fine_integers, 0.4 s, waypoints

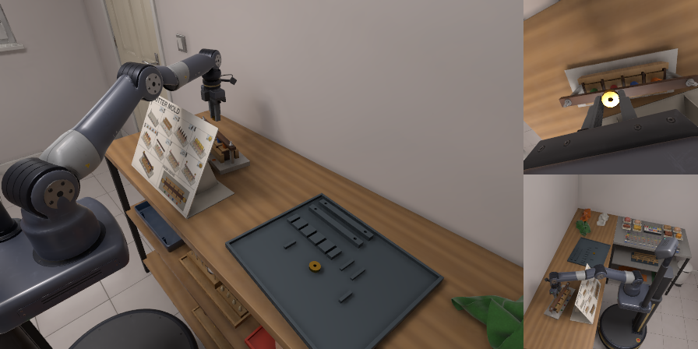R 688 253 151, 0 0 -100, -8 -100 0, 29. Base. Camera 69 -721 649, 55 61 -57, 74 -67 0
68807,25265,15084,-31387,1243,20,2871,0,0,0

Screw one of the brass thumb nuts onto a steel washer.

68806,25247,15102,-31380,1244,23,1948,1,8178,0
